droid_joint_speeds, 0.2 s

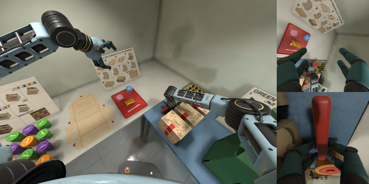R joints 73 28 -105 73 60 -68 16, 564 -210 33, 22 -26 -94, 75 67 0, 17, tips 18 -18 128, 19 15 128, -19 15 128, -19 -18 129. L joints 109 64 -87 114 81 -66 -145, 559 202 430, 66 -24 -71, 67 -24 71, 81, tips 19 49 131, 19 -48 131, -19 -48 131, -19 48 131. Torso joints 771. Base. Head 6 49. Camera 132 8 668, 65 6 -75, 10 -100 0

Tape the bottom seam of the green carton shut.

[0.00, 0.00, 0.00, 0.00, 0.00, 0.00, 0.00, 0.99, 0.000, -0.005, 0.007, 0.000, 0.006, 0.009, 0.000, 0.007, 0.010, 0.000, -0.004, 0.006, 0.00, 0.00, 0.00, 0.00, 0.00, 0.00, 0.00, 0.27, 0.000, 0.000, 0.000, 0.000, 0.000, 0.000, 0.000, 0.000, 0.000, 0.000, 0.000, 0.000, 0.000, 0.000, 0.000, 0.00, 0.00, 0.00]
